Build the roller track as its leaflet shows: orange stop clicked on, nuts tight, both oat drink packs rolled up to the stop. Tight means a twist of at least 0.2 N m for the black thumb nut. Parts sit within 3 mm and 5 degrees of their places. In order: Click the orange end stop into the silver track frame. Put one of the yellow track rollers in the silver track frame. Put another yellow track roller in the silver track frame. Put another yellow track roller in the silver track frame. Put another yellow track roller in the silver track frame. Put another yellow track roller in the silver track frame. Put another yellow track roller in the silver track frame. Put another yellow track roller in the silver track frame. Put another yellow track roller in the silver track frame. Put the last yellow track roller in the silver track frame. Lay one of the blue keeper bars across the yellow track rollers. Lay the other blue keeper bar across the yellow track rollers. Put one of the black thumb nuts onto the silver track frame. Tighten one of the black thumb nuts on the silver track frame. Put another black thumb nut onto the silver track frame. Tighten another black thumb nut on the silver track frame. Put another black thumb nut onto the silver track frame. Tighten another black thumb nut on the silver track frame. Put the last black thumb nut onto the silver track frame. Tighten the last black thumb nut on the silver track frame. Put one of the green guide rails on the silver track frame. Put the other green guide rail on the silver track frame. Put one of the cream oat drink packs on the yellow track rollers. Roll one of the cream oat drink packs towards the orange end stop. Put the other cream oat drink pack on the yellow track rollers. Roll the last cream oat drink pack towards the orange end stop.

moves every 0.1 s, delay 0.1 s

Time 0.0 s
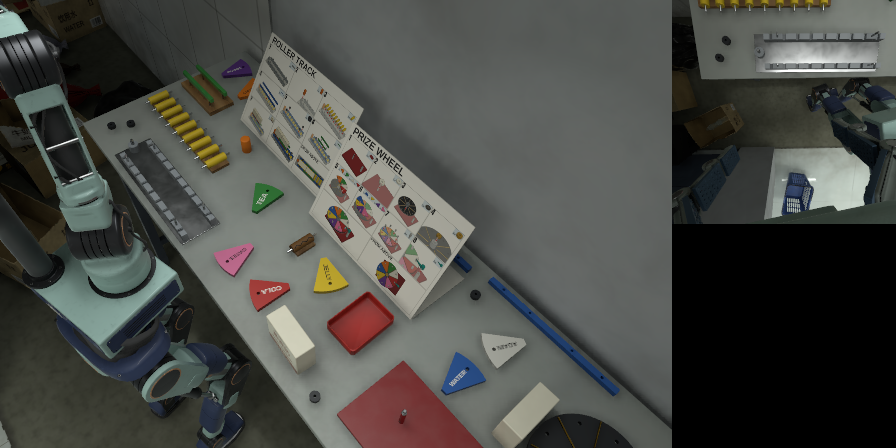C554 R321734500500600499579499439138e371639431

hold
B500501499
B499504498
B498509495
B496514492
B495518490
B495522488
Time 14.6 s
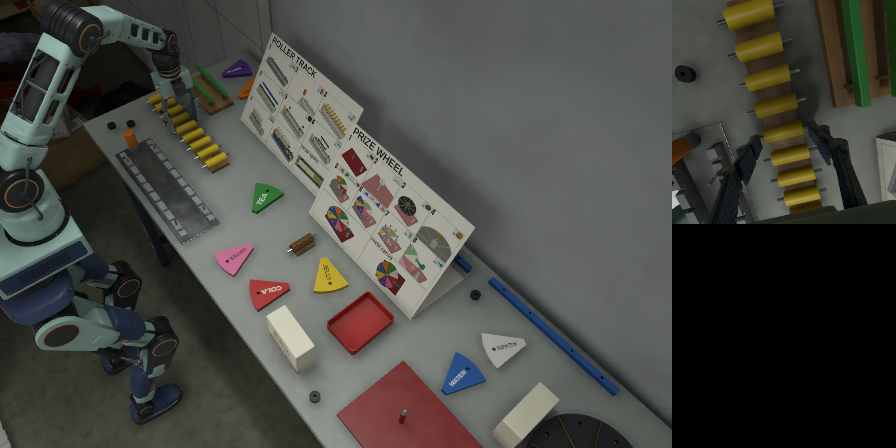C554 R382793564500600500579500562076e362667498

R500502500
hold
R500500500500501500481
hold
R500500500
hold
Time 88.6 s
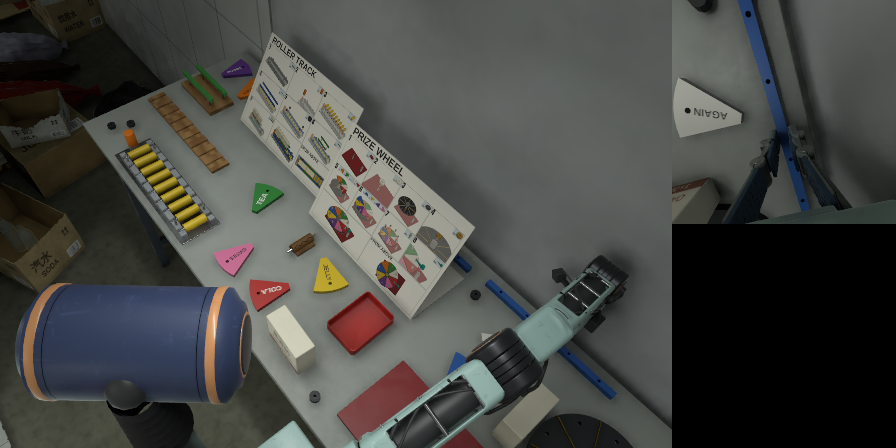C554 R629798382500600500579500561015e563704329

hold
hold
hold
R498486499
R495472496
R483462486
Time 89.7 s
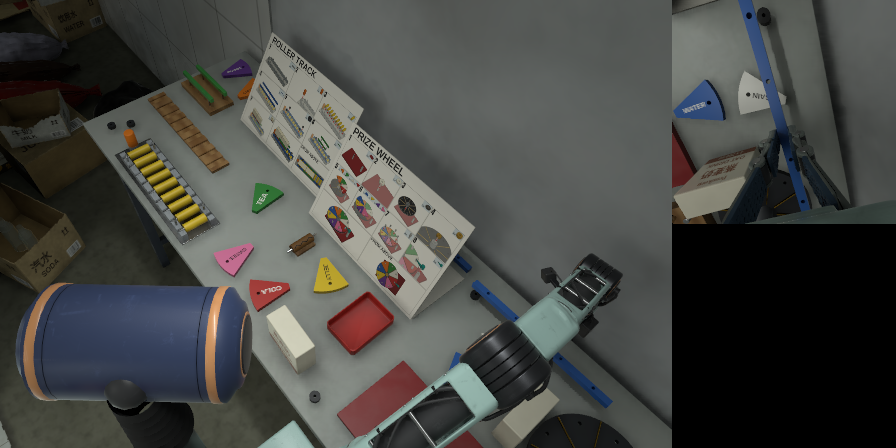C554 R610775367502600501579498561017e547663311

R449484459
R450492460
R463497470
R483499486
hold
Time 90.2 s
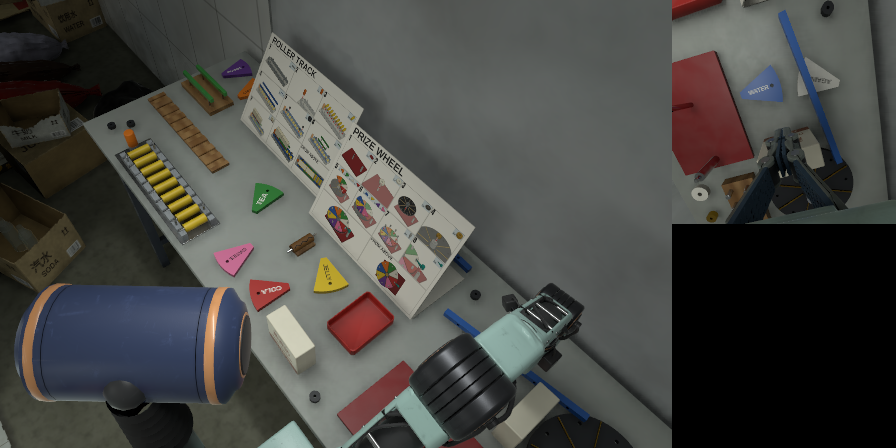C554 R586768349501600501579498561000e530648300

hold
R512505506500498500528
R526511513500495500500
R540519521500493501500
R549524525500491500500
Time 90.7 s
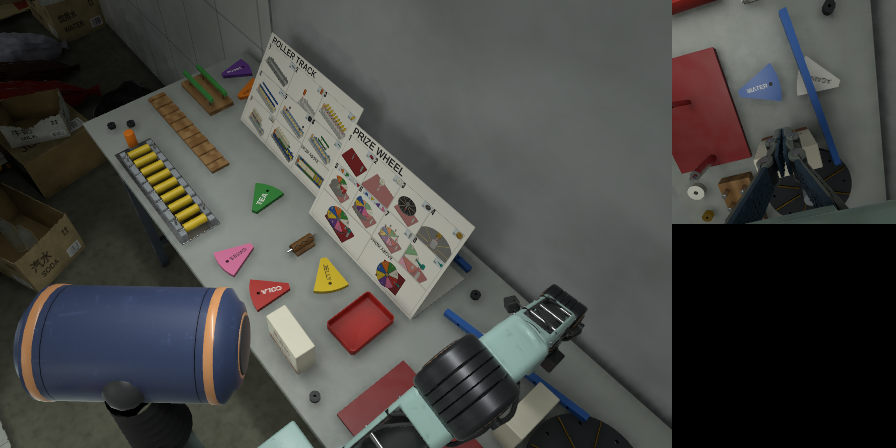C554 R594771352500600500576500565010e540655304

R542528521500492500500
R529529514500495500500
R515529507500497499500
R505526502
R501517500
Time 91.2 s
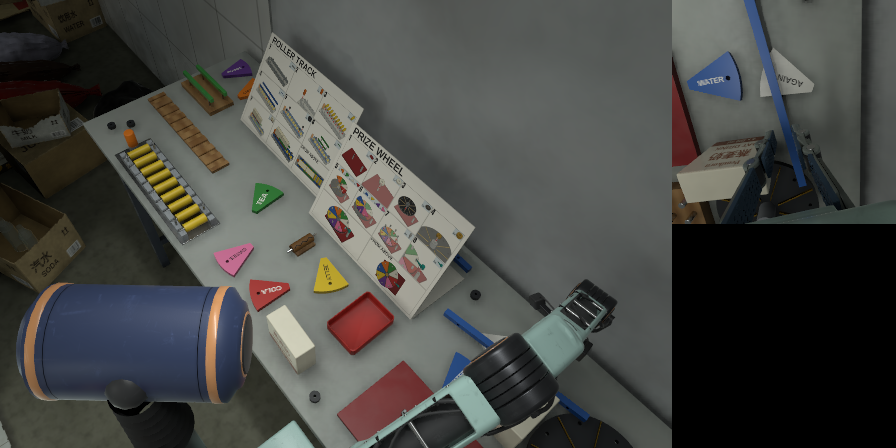C554 R610786360499600499569501572028e554670311

hold
hold
hold
R499506501
R498513502
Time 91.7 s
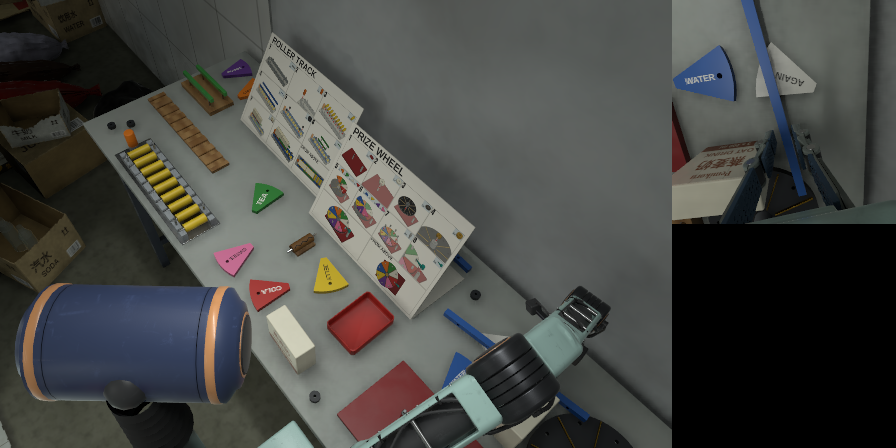C554 R610789360500600500569500572028e554671311

R499516502500501500500
R500514501
R500509500
hold
hold
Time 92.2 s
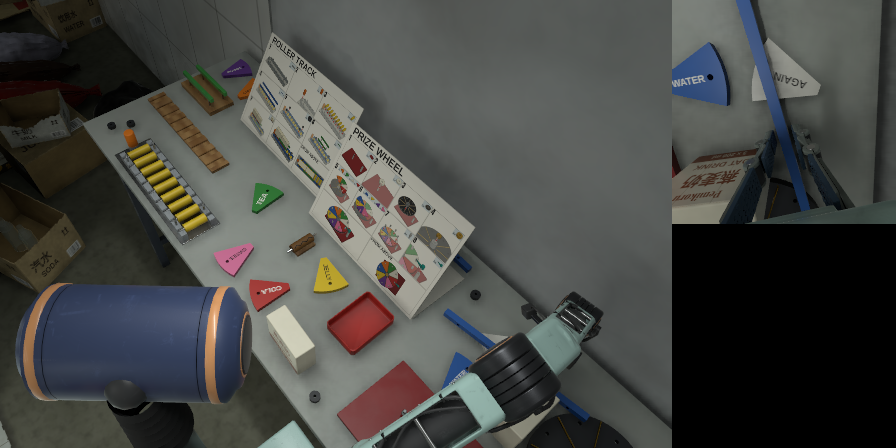C554 R609796361500600500570500572028e556674313

R500500500500500500472
hold
hold
hold
hold
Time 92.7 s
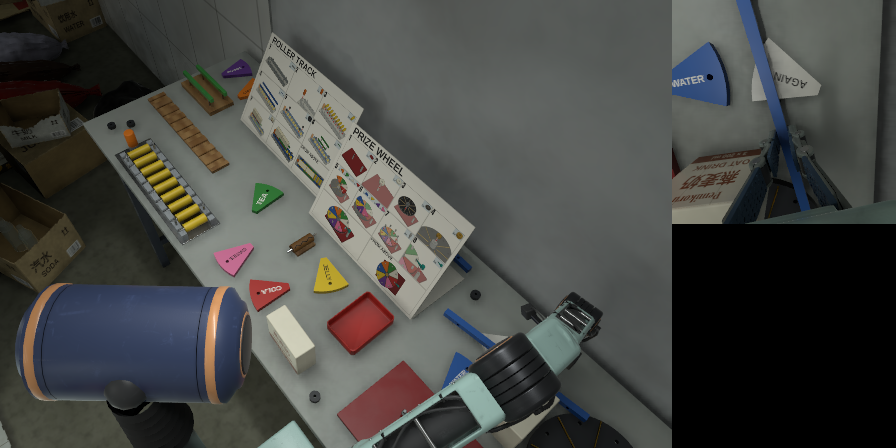C554 R609796361500600500570500572016e556674313

hold
hold
hold
R500486500
R500473500
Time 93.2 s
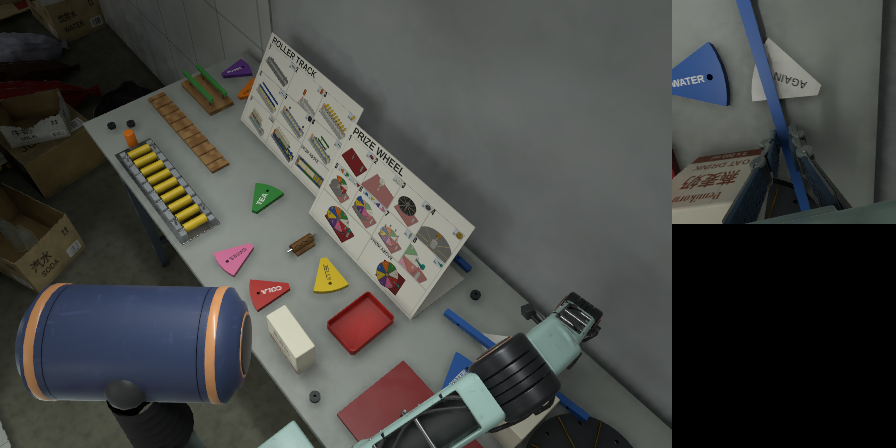C554 R609795360500600500570501572015e555673312

R500464500
R500461500
R500459500500500500500
R499461499500501500500
R496469495501506500500
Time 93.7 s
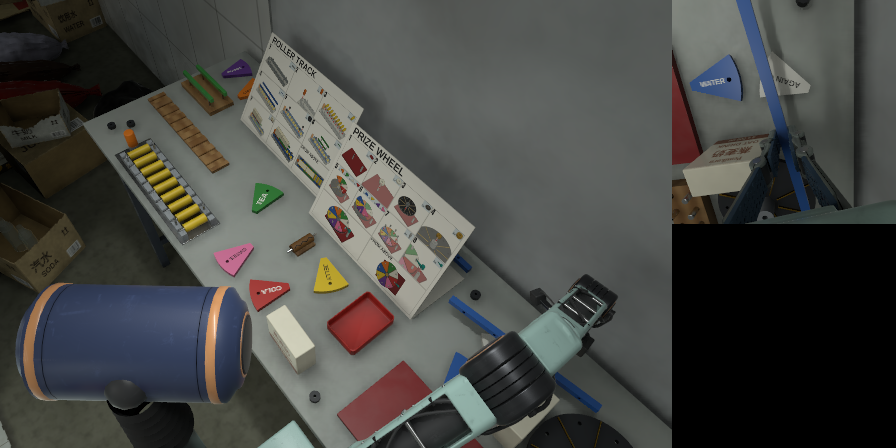C554 R610775361501600500570499572015e548664309

R492480490502513499500
R488489485502521498500
R486496482502526498500
R485499481501527497500
R485499480501527497500
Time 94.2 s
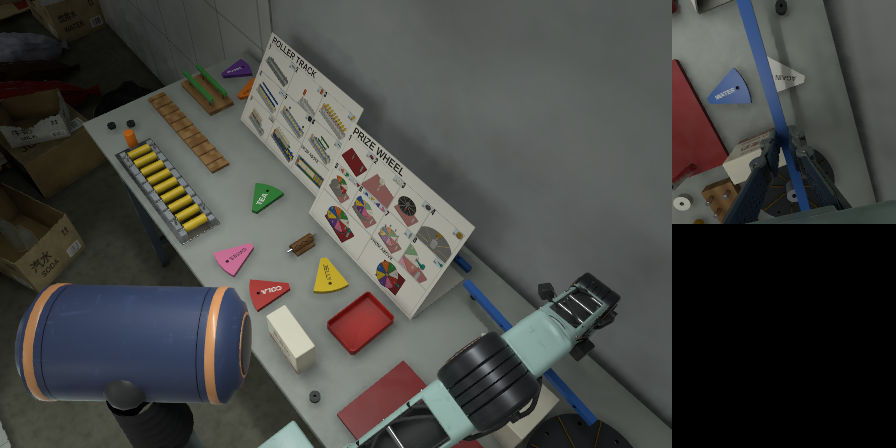C554 R604767354505600502590495544015e538654304

R485498480501528497500
R485499480501528497500
R485499480500527497500
R485499480500527497500
R485498480500528496500
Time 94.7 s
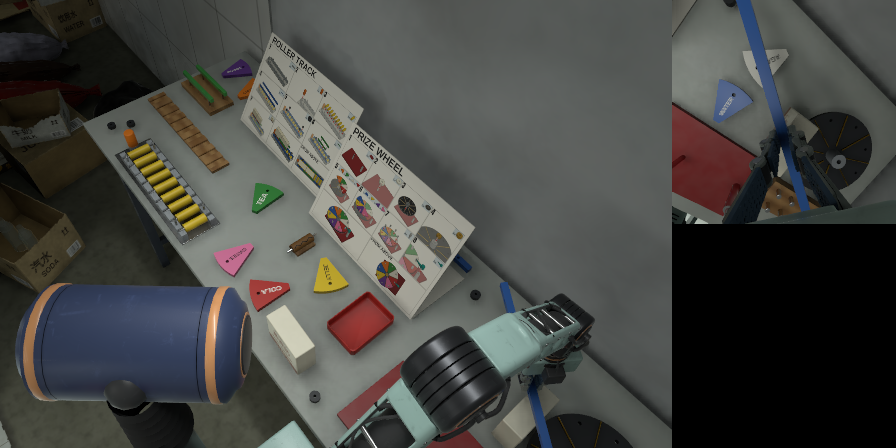C554 R596767343512599499599488493015e525646302

R485499480499528496500
R484499480498528497500
R485499481498528498500
R485498481498528498500
R484499480497527497500
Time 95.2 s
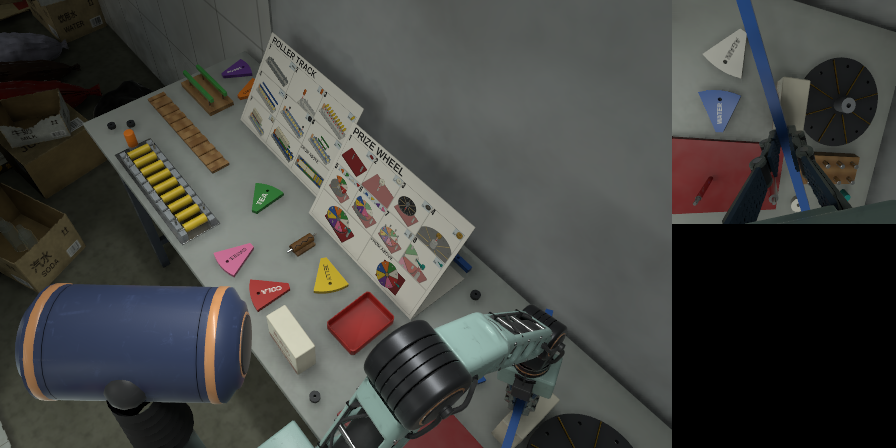C554 R587766332516598489581481444015e516643302

R486500482494525494500
R488501485491522492500
R491502490488515491500
R495503494486508490500
R497504498485504490500
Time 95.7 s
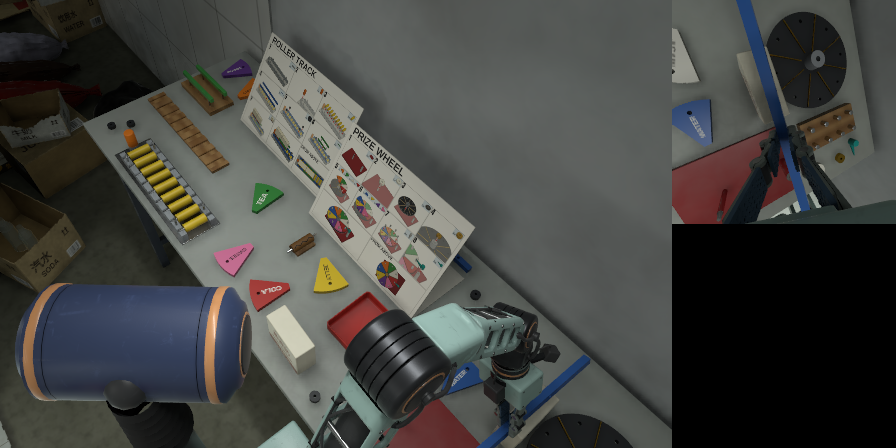C554 R581767324521592468551462423015e513643309

R499504500484502490500
R500503501484501490500
R500503501484500490500
R499503501485500490500
R499503502485500489500
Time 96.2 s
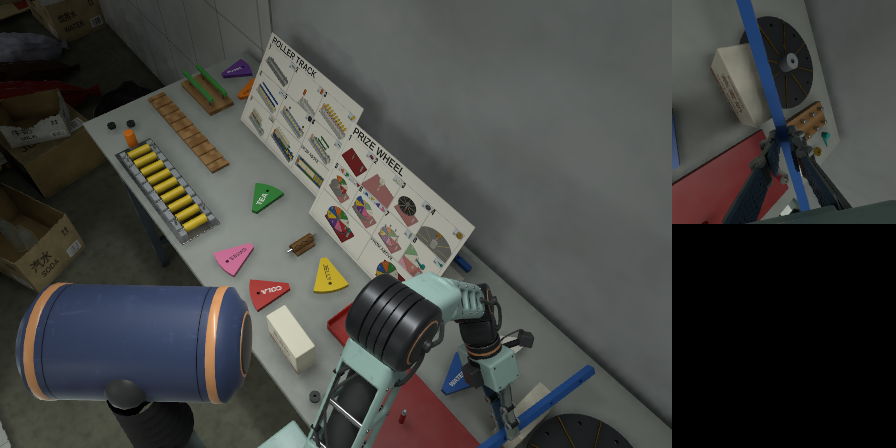C554 R580769324535574442539432438015e513651326

R499503502484499490500
R499503501484499490500
R500503501484500490500
R499503501485500490500
R499503502484499489500
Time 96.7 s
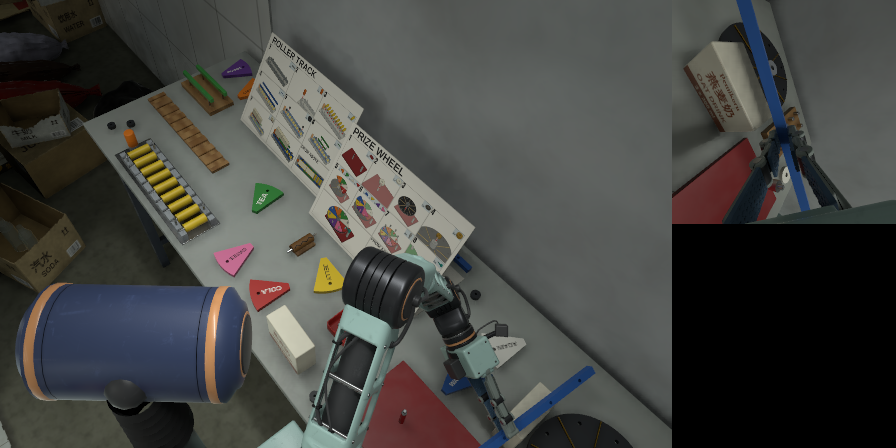C554 R580770325547546424525411461015e512665345

R499503502484499489500
R499503502484500490500
R499503502485500490500
R499503501485500490500
R499502502486500491500
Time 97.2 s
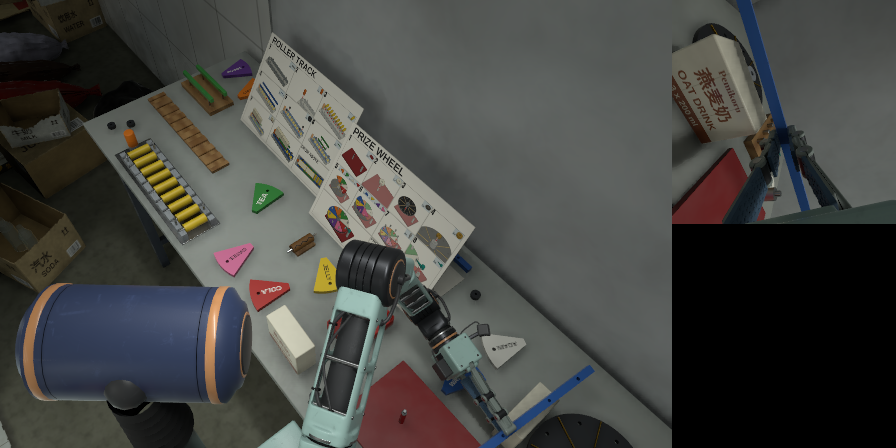C554 R579772326553512416506401489015e510686361

R499502501491499495500
R500501500497499498500
hold
hold
R500506499501500500500
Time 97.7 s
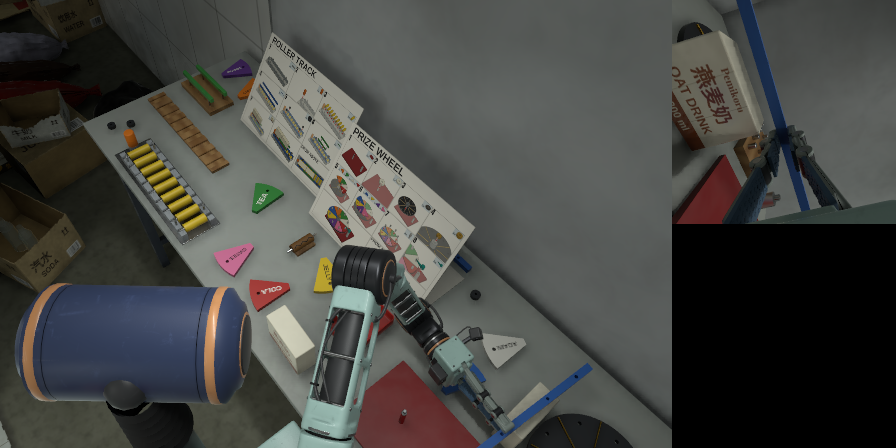C554 R579773326554500416500400500015e509693364

R499512499
R500512499
R500509499
R500505500
hold
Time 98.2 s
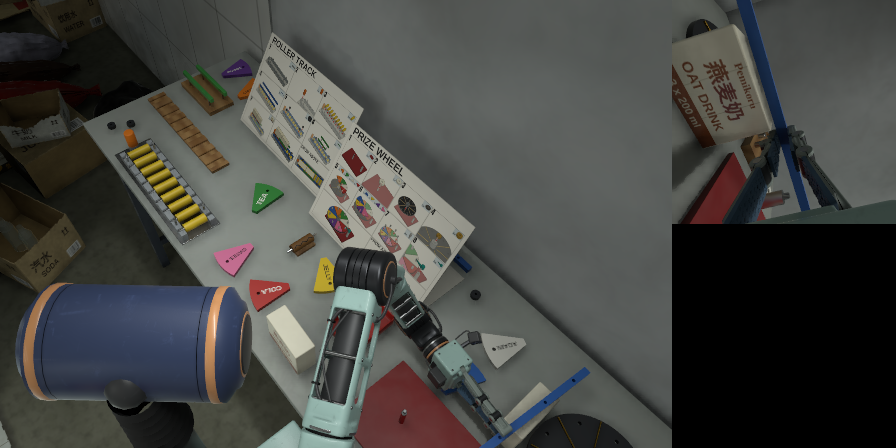C554 R579778325554500416500400500015e510697366

hold
hold
R500500500500500500511
hold
hold
hold
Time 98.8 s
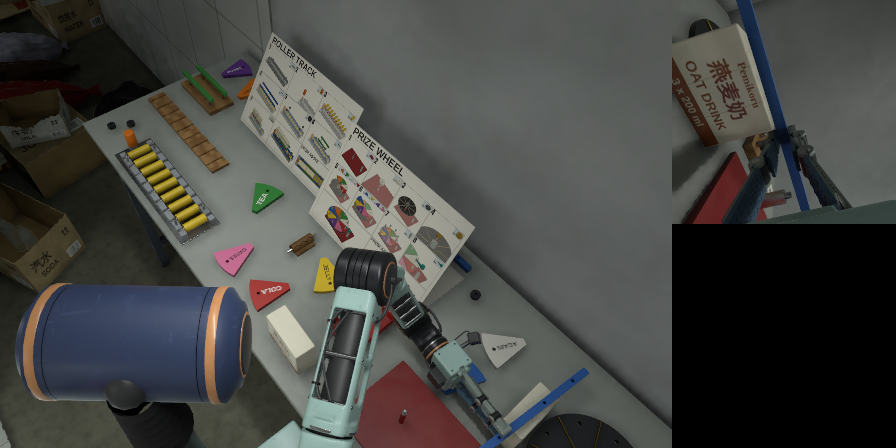C554 R579778325554500416500400500026e510697365

R497500503
R491500510
R490498512504500502500
R494496506510500506500
R499493500514500509500
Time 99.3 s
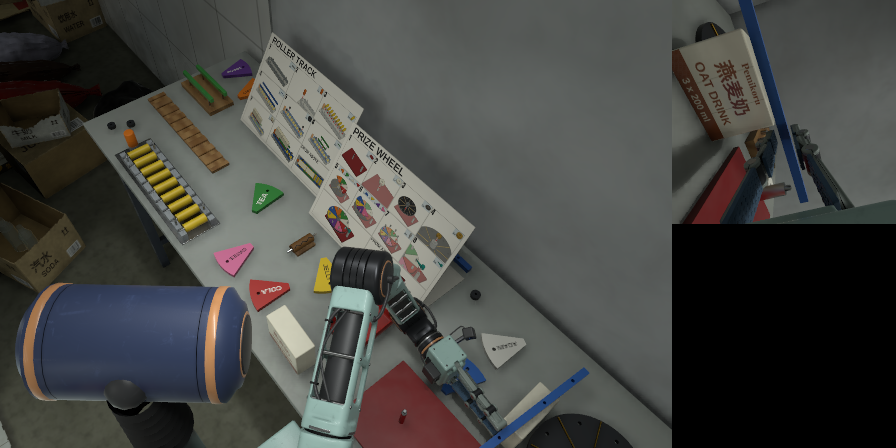C554 R576777329554505416502400495026e508691364

R501493498516500510500
R501493498516500511500
R501493498516500511500
R501493498516500511500
R501493498516500511500
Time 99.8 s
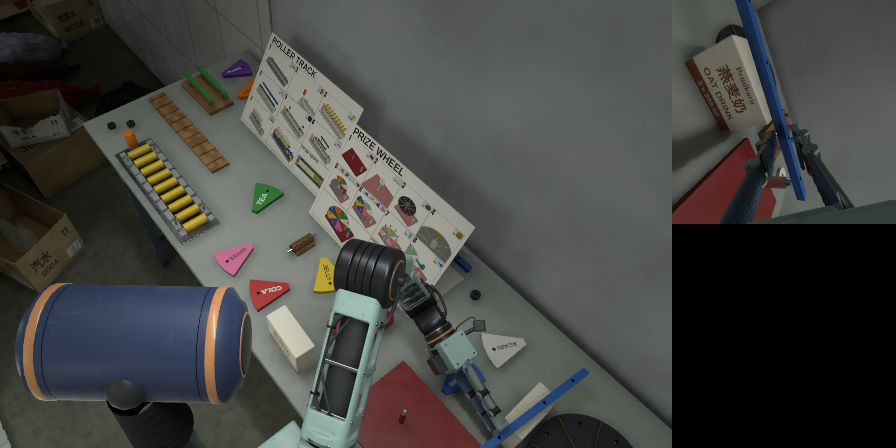C554 R576774328550539423521408467026e510668348

R502493498516500510500
R502493498516501510500
R503494498516500511500
R505494498516500511500
R506495498515500511497
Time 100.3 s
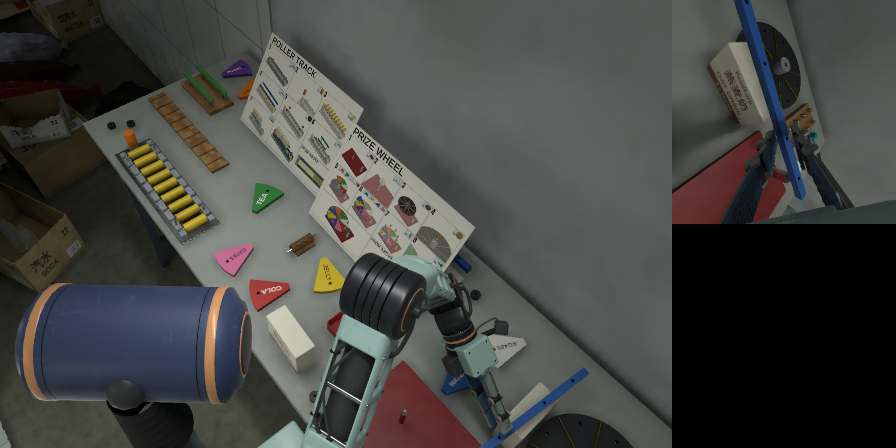C554 R578770328539569440537428441026e512651327

R506497499515500510500
R507497499516500510500
R508497498516500511500
R508497499516500511500
R509497499516500511500
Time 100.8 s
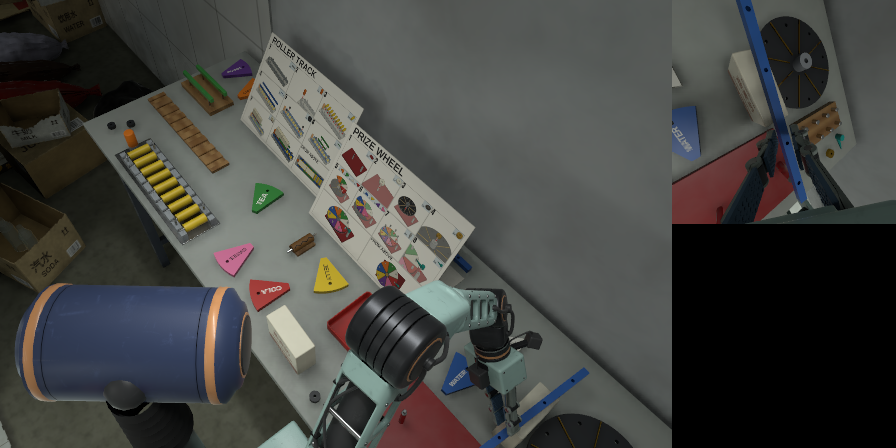C554 R582768327523590463548456424023e514644310

R509496499516500510500
R508497499516500510500
R508497499517500510500
R508497499516500510500
R507497499512500508500
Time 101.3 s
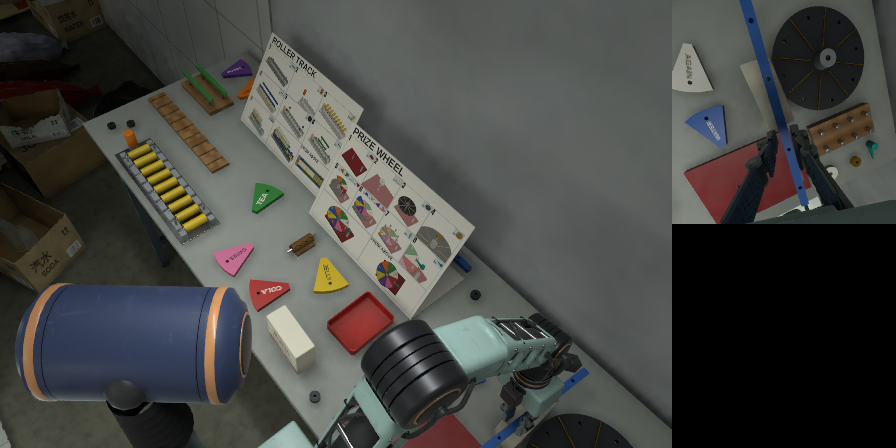C554 R586766326506600492553491416023e519643300

R503499500
R500500500501500501500
R499500500
hold
R500504500
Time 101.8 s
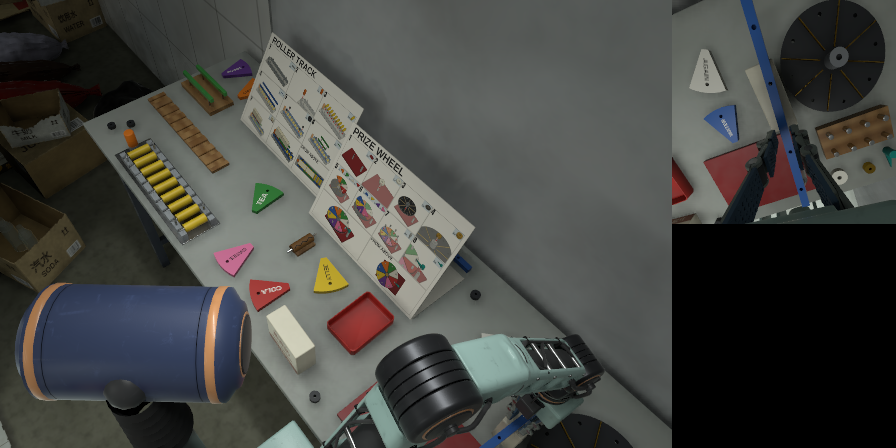C554 R588766326500600500553500415023e521644298

R499511500
R499517500
R499517500
R500512500
R500506500
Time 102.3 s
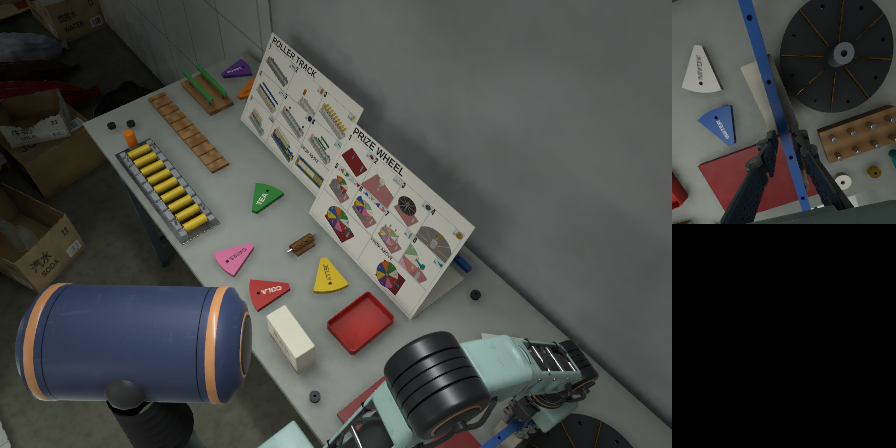C554 R587772326500600500553500415023e524645300

hold
hold
R500499500501500500477
hold
R500500500500500500500
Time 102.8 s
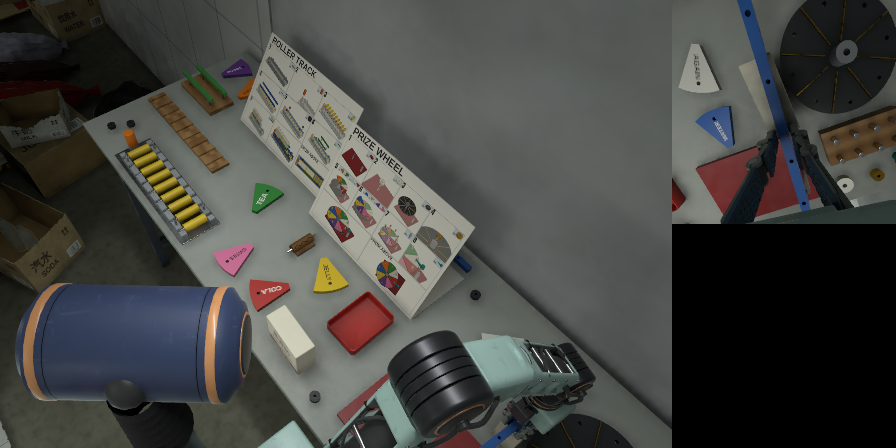C554 R587773326500600501553500415016e524645300

hold
hold
hold
hold
hold
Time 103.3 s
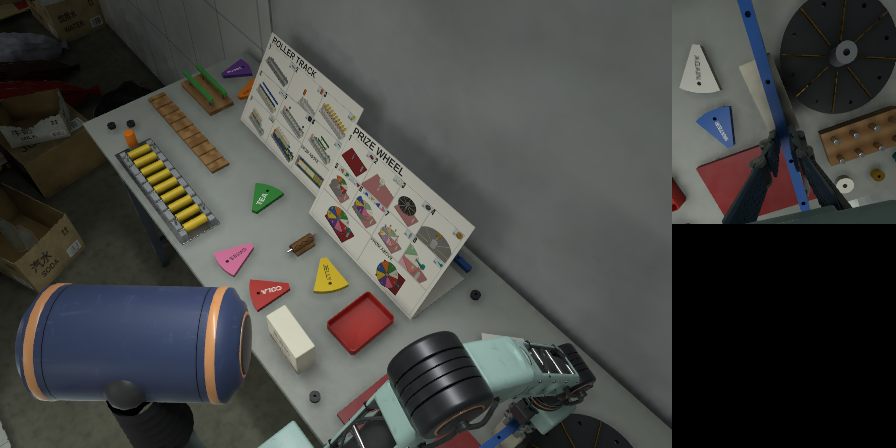C554 R587773326500600500553500415015e524645300

R499490501500499500500
R497481502500496500500
R490483507500487500500
R483491513500478500500
R477497517499470500500
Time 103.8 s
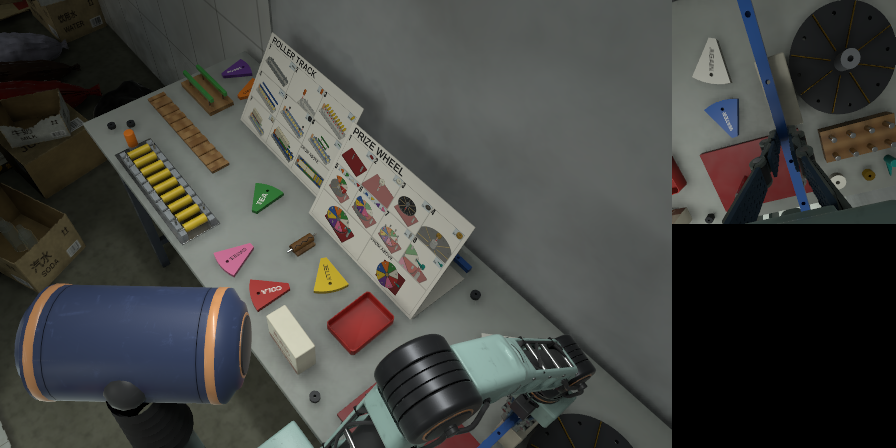C554 R583767329500600501568500427015e519643298

R474499519499467500500
R472500520500465500500
R473500519500465500500
R473500520500464500500
R473499521500465501500
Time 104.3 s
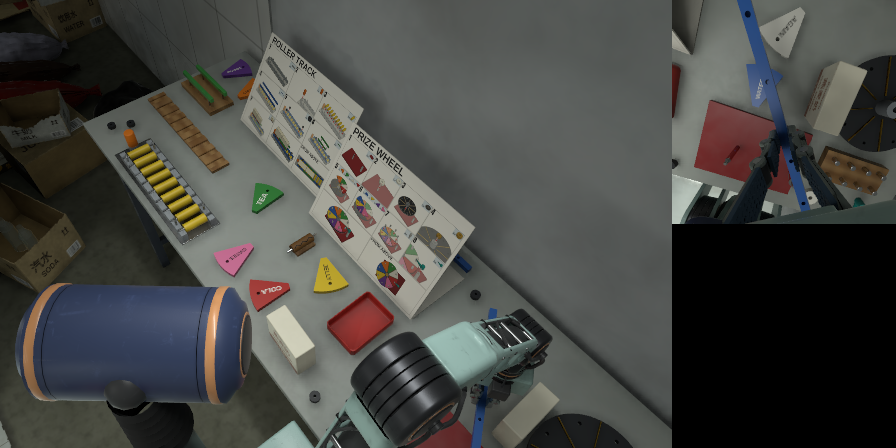C554 R569767340501600500599499484015e513641298

R471500522500465501500
R469500525500465500500
R463500532500470500500
R458500540500475500500
R457500544500483500500
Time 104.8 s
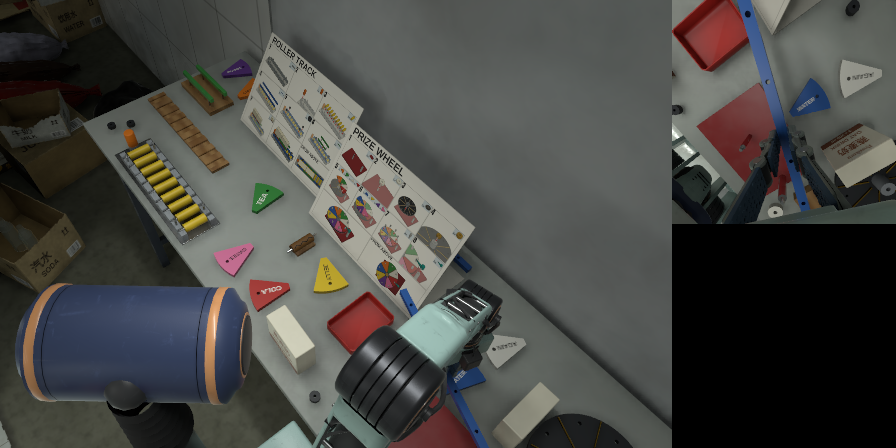C554 R550767356501600500591499541015e510640300

R458499546501490501500
R458500546501494501500
R459500546501495501500
R459500546501495500500
R460499546501495500500
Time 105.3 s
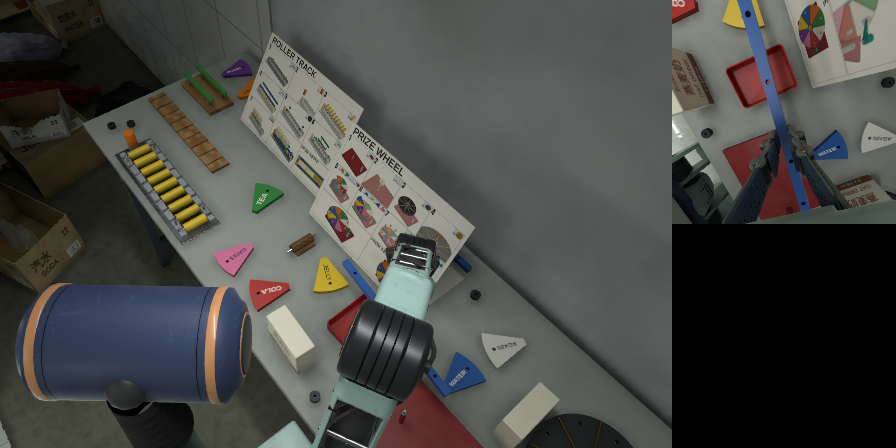C554 R528767381501600500584500554015e510644312

R460499545501495501500
R462500543501496501500
R468500535501497500500
R477500525501497500500
R488499513
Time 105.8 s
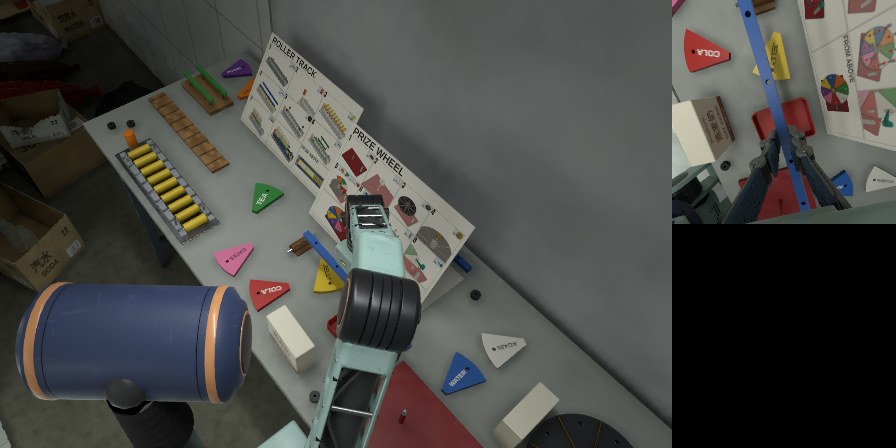C554 R509767402501600500580500560015e509650326

hold
hold
hold
hold
B500501500
B499504500
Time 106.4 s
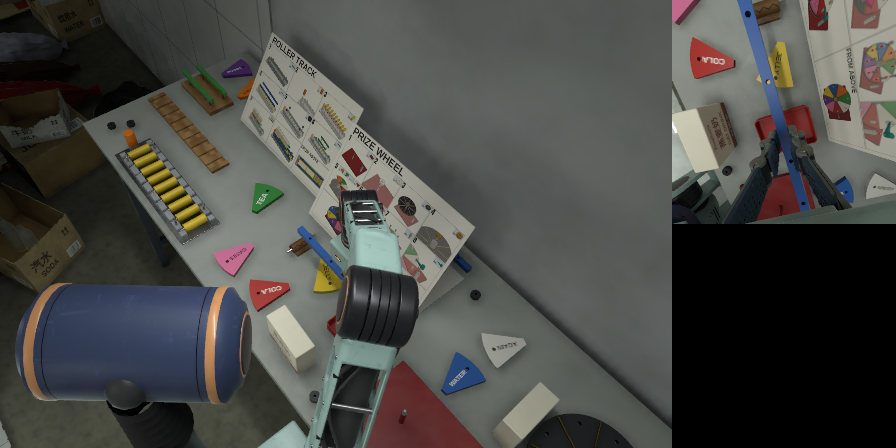C554 R509767403500600500580500560015e509650327

B498506500
B498509500
B497511500
B496514500
B496516500
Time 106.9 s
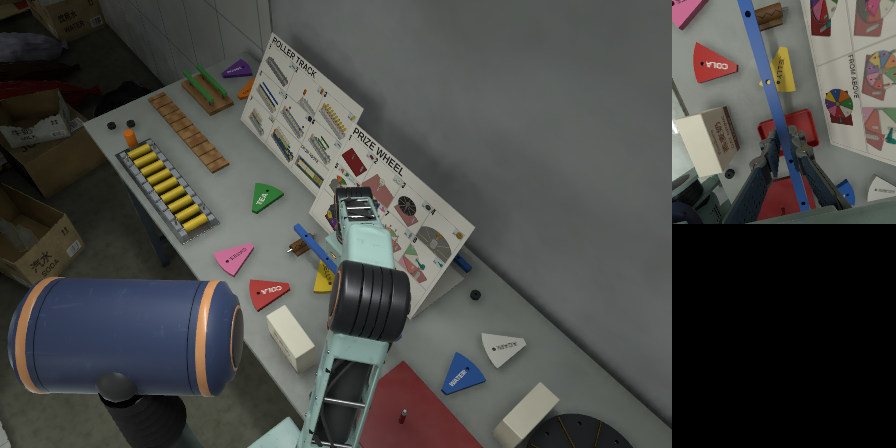C554 R505767405500600500580500560015e504650330

B496519500
B495521500
B494523500
B494524500
B493527500
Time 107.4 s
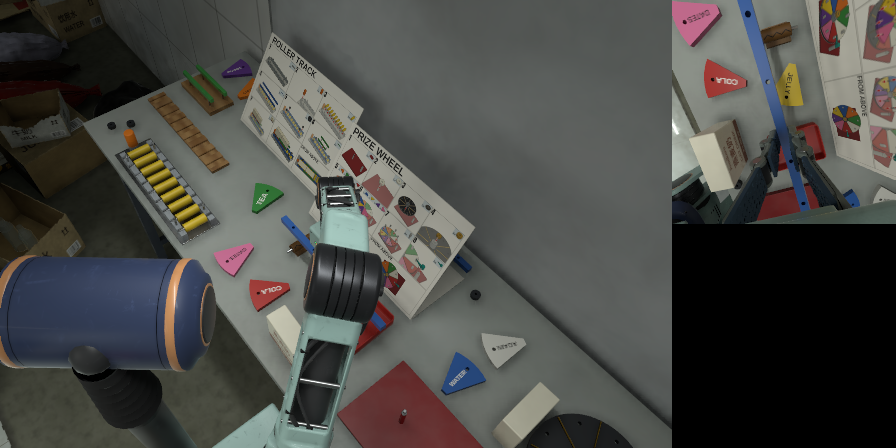C554 R496767412500600500580500560015e495650338

B493529500
B492530500
B492531500
B491534500
B491536500
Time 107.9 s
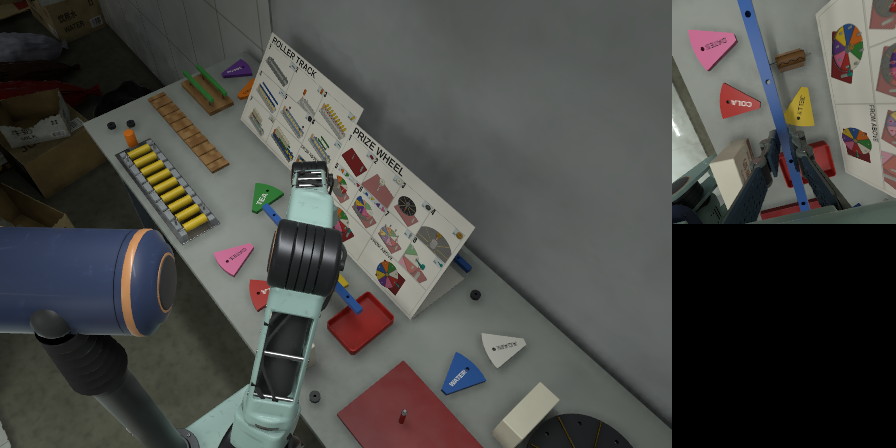C554 R483767423500600500580500560015e481650348

B491536500
B491537500
B490538500
B490539500
B490539500
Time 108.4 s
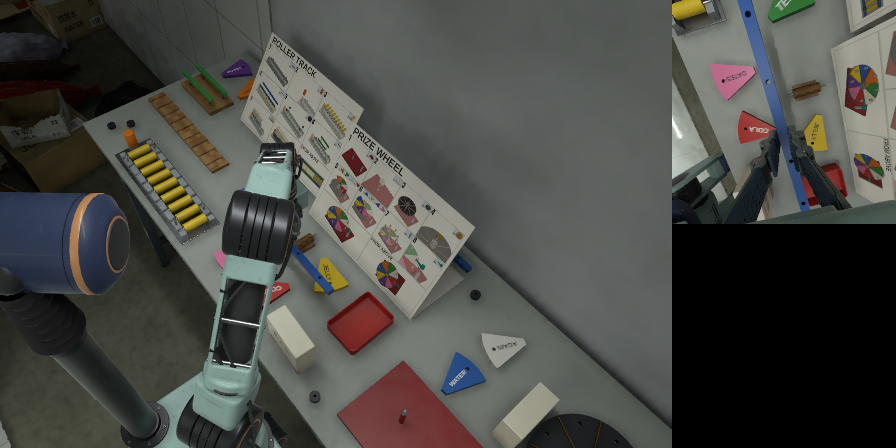C554 R466767436500600500580500560015e465650361

B490540500
B490540500
B490540499
B490541499
B490540500
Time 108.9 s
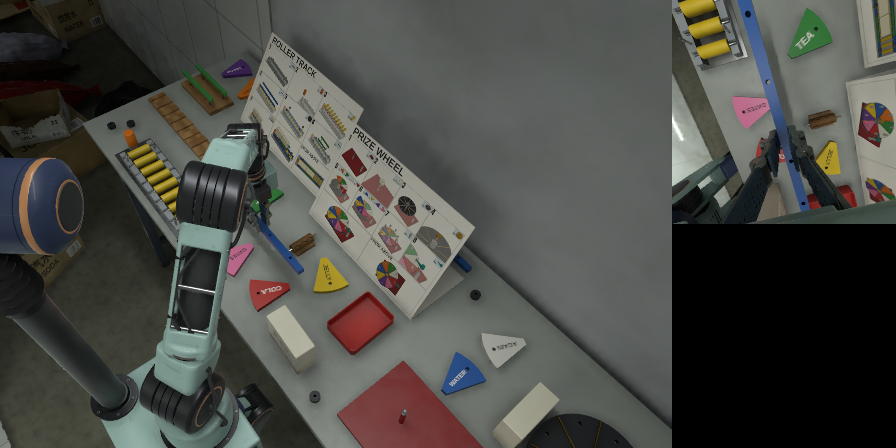C554 R449767450500600500580500560015e447650375

B490540500
B490539500
B490538500
B490537500
B491536500
